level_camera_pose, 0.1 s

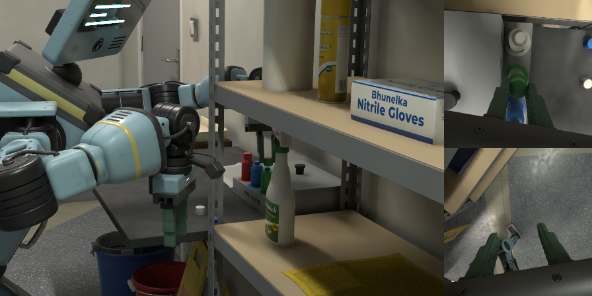R -82 441 1219, 1 100 0, -25 0 -97, 55. L 126 438 1805, 4 97 -23, -98 0 -18, 24. Base. Camera 576, 0 22 98, 100 -1 0
R480610555501600500475500403055 L532609701504597477402500482024 B500500500

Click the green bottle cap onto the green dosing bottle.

R479610555 L532610701504597478402500482000
